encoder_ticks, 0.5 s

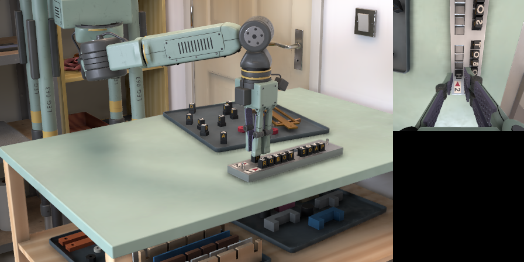R joints 19 101 -83 72 -82 100 -48, 803 186 58, 0 0 -100, 98 21 0, 23. Torso joints 528. Base. Camera 2009 -460 534, -88 37 -31, 39 92 -2
2265,3198,1108,2870,1121,3190,1505,23,528,0,0,2048

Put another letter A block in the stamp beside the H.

2357,3228,1151,3097,1191,3190,1291,23,528,0,0,2048
